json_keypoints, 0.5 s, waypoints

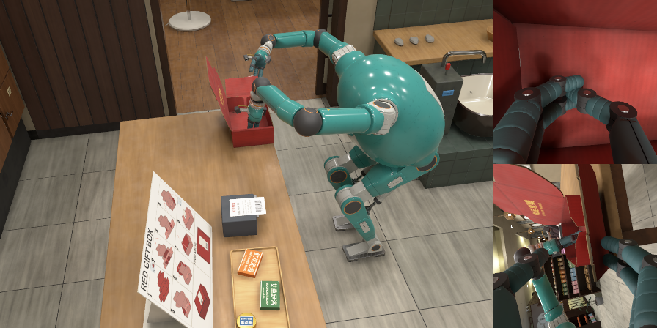R 501 -259 98, 45 87 -22, -11 -18 -98, 61, tips 0 -39 145, 12 38 146, -12 40 147. L 559 36 16, 21 -12 -97, -4 -99 12, 0, tips 0 -2 140, 12 2 143, -12 3 141. Base. Camera 741 1617 1218, -8 -75 -65, -99 14 -4
{"right": {"points": [447.2, -362.9, 123.7, 505.7, -251.4, 137.5, 496.4, -266.4, 58.0], "thumb": [0.0, -39.4, 145.2], "index": [11.5, 37.9, 146.4], "middle": [-11.5, 40.4, 146.7]}, "left": {"points": [534.1, 50.8, 132.4, 558.9, 26.4, 17.1, 559.7, 46.3, 14.8], "thumb": [0.0, -2.1, 140.5], "index": [11.5, 1.6, 142.6], "middle": [-11.5, 3.0, 141.1]}, "base": [0.0, 0.0, 0.000]}

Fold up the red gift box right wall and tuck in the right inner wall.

{"right": {"points": [505.2, -316.9, 150.9, 525.8, -196.2, 182.2, 523.9, -201.4, 103.0], "thumb": [0.0, -40.2, 145.2], "index": [11.5, 38.2, 146.4], "middle": [-11.5, 36.1, 146.7]}, "left": {"points": [534.0, 50.8, 128.5, 558.6, 26.7, 13.1, 559.3, 46.7, 10.9], "thumb": [0.0, -23.2, 124.1], "index": [11.5, 19.6, 131.2], "middle": [-11.5, 18.3, 132.4]}, "base": [0.0, 0.1, 0.000]}
